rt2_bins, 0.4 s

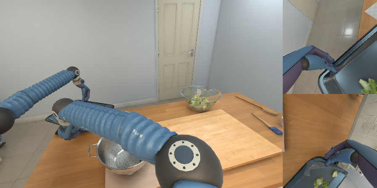R 589 533 102, 65 44 -62, -75 21 -63, 0, tips 9 39 142, 24 43 143, 10 55 143, -11 61 137. L 802 810 98, -41 -8 -91, -90 -14 42, 0, tips 14 -31 145, 24 -45 143, 9 -46 143, -11 -50 138. Camera 335 -80 559, 73 52 -43, 55 -83 -7

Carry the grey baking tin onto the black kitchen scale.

0 127 130 116 129 127 127 255 128 128 128 128 128 128 128 128 128 128 128 128 127 129 115 128 128 128 255 128 128 128 128 128 128 128 128 128 128 128 128
